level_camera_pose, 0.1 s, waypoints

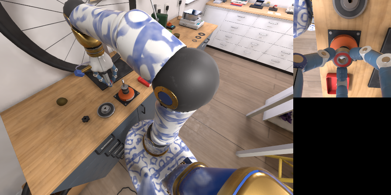R -181 348 332, 0 100 0, -39 0 92, 25, tips 0 -20 146, 18 11 146, -18 10 146. Base. Camera 554, 0 83 56, 100 0 0
R455587333500600500461500592025t500500500i500500500m500500500 B500500500

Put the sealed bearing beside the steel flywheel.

R447587320499600499461500592011t500515493i481488490m518490491
